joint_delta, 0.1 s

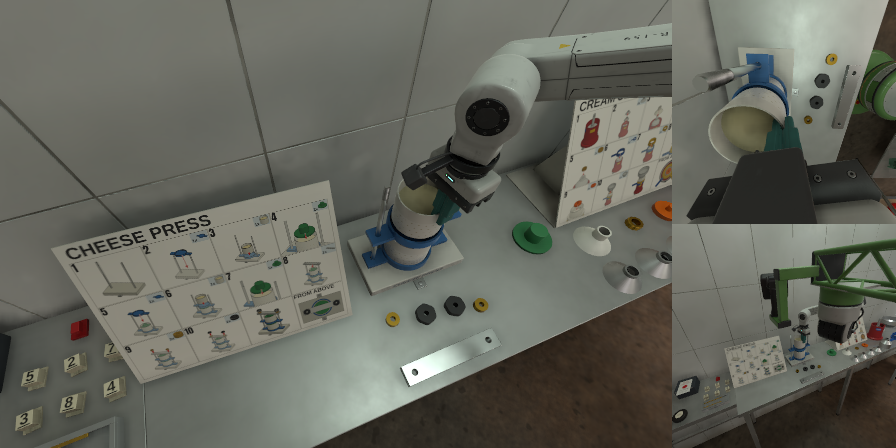R joints 65 94 -113 103 -92 67 -65, 742 -120 218, 0 0 -100, -98 -21 0, 5. Torso joints 609. Base. Camera 509 169 668, 52 -20 -83, -36 -93 0

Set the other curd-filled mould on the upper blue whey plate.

R500497498500495495502495 B500500500
